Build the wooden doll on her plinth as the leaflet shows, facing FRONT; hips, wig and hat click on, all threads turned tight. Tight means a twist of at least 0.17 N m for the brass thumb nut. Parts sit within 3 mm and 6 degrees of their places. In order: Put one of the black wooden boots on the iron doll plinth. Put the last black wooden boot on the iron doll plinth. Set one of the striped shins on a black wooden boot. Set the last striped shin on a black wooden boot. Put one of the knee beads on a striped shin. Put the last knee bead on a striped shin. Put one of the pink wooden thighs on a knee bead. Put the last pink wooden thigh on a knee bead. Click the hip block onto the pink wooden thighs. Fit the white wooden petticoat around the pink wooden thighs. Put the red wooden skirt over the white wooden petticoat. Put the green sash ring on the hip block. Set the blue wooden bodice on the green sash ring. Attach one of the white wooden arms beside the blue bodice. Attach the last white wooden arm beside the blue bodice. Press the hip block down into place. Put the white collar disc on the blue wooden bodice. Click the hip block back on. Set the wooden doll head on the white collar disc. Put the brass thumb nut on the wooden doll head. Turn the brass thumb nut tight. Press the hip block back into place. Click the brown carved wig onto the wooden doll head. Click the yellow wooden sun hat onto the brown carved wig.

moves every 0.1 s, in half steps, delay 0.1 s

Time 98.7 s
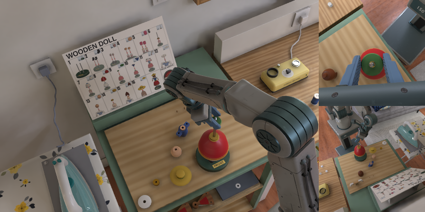C555 R527733386550587495491500400038e549644329

R500570500
R500570500
R500568500
R501554498
R500534500
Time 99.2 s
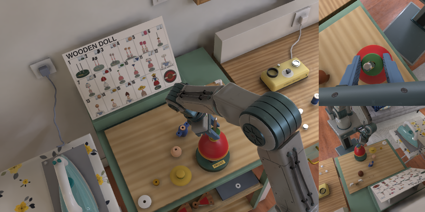C555 R527750386550586495491500400038e544648335

R500516500
R500506500
hold
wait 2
R500500500500500500510
hold
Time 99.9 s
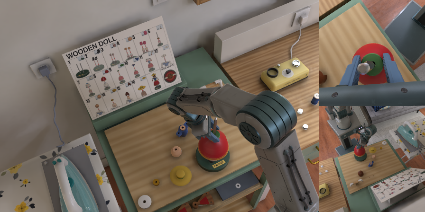C555 R527753386550587495491500400038e543649336

hold
hold
R502486501
R500464500
R500432500
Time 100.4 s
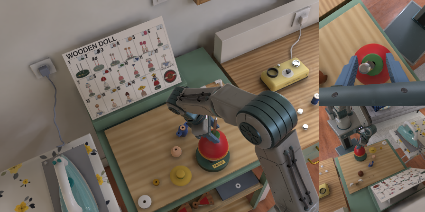C555 R527752386550587495491500400048e543649336

R500404500
R497400503499506502500
R490418507500520504500
R481448513503538508500
R471476522503558512500
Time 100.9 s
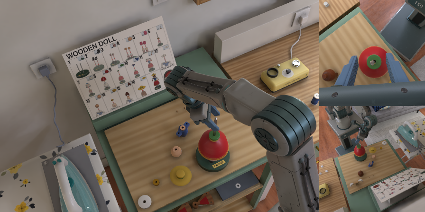C555 R526731387547588492482500402048e549644330

R464498528507570514493
R460514530509576515500
R460524530511576514500
R460530530513576515500
R460538535516576514500
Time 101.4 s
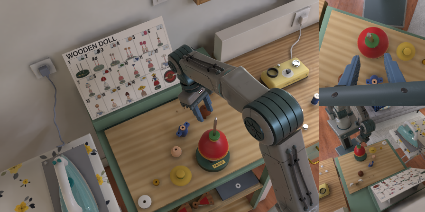C555 R516732394525594475428501430041e546648337

R460542535517576510500
R462546536518576508500
R460550537519576506500
R463558538518576504500
R465566539520576500500
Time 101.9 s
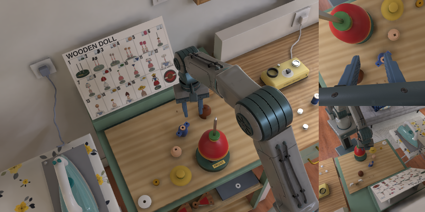C555 R506743403502598481401500490041e543652342

R465578539521574498500
R466588537519574496500
R471600535516568494500
R478610530514556493500
R485600519511540494500
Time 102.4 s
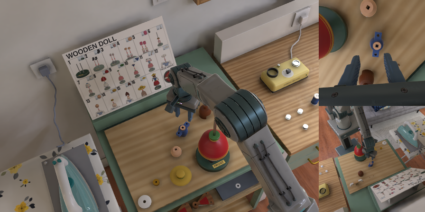C555 R498765413498600496414501550041e532660346

R492578508506522496500
R498548504
R502522501
hold
hold
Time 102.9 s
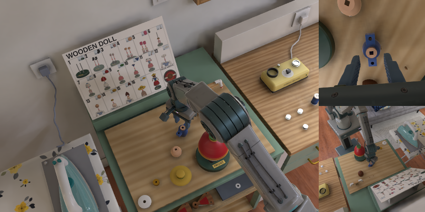C555 R497779415500600500422500562041e524668351

hold
R498516499
R499530497
R499536497
R501530498
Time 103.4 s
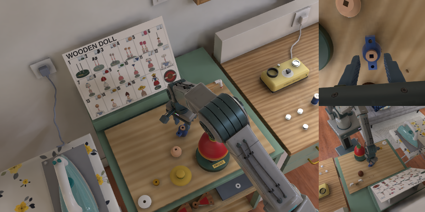C555 R497783414500600500421500562041e523669351

R500518500
R500508500500500500475
hold
hold
hold
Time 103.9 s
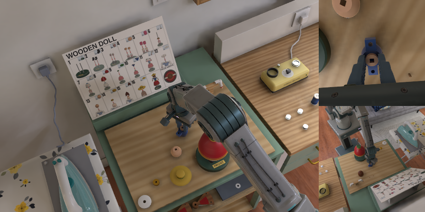C555 R497786414500600500421500562021e523671353

R500496500
R501476498500500500493
R501450498500496500504
R504418495500484500500
R510396493500470500500
R515384487500452500500
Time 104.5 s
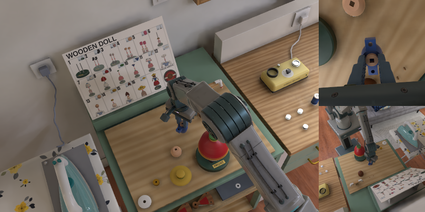C555 R497775414500600500417500556021e525667350

R520384480500438500500
R523394477500428500500
R525404478498426499500
R525414478498424499500
R525420478498422499500
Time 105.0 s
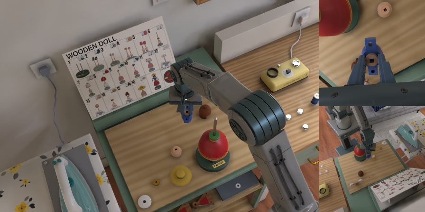C555 R502748409500600501400500503021e539652340

R526426476498422499500
R525432478498422499500
R523438477497422501500
R524440476499422502500
R526442476500424500500
